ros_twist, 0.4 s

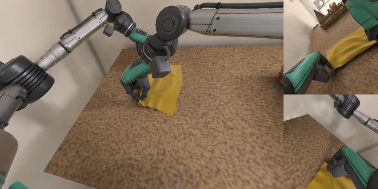R 451 161 820, 0 -5 -100, -15 99 -5, 0, tips 16 39 123, 17 53 124, 7 45 63, -10 43 56, -22 42 51. L 642 191 820, 1 -5 -100, -14 99 -5, 0, tips 16 -41 123, 16 -56 124, 7 -45 63, -10 -43 57, -22 -42 51. Base. Head 22 28. Camera 243 35 1095, 59 33 -74, 35 -93 -14

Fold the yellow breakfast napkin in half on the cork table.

right_twist: {linear: {x: 0.000, y: 0.000, z: 0.000}, angular: {x: 0.00, y: 0.00, z: 0.00}}
right_gripper: {position: 0.000}
right_thumb: {thumb_x: 0.000, thumb_y: 0.000, thumb_z: 0.000}
right_index: {index_x: 0.000, index_y: 0.000, index_z: 0.000}
right_middle: {middle_x: 0.000, middle_y: 0.000, middle_z: 0.000}
right_ring: {ring_x: 0.000, ring_y: 0.000, ring_z: 0.000}
right_little: {little_x: 0.000, little_y: 0.000, little_z: 0.000}
left_twist: {linear: {x: 0.004, y: -0.015, z: 0.001}, angular: {x: 0.06, y: 0.00, z: -0.12}}
left_gripper: {position: 0.028}
left_thumb: {thumb_x: -0.001, thumb_y: 0.056, thumb_z: 0.003}
left_index: {index_x: -0.002, index_y: -0.048, index_z: 0.002}
left_middle: {middle_x: 0.001, middle_y: 0.003, middle_z: 0.015}
left_ring: {ring_x: 0.000, ring_y: 0.007, ring_z: 0.018}
left_little: {little_x: 0.003, little_y: 0.002, little_z: 0.013}
cmd_vel: {linear: {x: 0.000, y: 0.000}, angular: {z: 0.000}}
head: {pan: 0.00, tilt: 0.00}
